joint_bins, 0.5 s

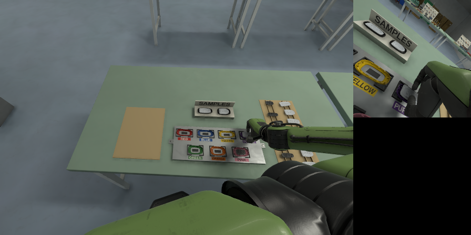R joints -54 84 118 -43 100, 323 -434 20, -1 -5 -100, 93 -37 0, 6, tips 17 31 106, 18 61 108, 7 43 73, -10 40 65. Torso joints 707. Base. Camera 117 -21 665, 52 -16 -84, -29 -96 0

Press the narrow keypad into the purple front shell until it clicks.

129 123 123 133 124 9 127 128 129 128 130 129 127 128 130 128 128 129 128 128 128 128
